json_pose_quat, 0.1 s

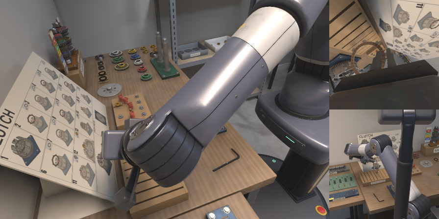R 658 51 1024, 25 -74 -63, 93 0 38, 17. Base. Camera 635 364 1344, -20 -76 -63, -95 31 -8
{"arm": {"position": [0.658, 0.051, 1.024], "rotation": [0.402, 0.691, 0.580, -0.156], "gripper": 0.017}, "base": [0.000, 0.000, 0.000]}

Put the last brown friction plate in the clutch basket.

{"arm": {"position": [0.641, 0.037, 1.057], "rotation": [0.344, 0.709, 0.604, -0.119], "gripper": 0.000}}
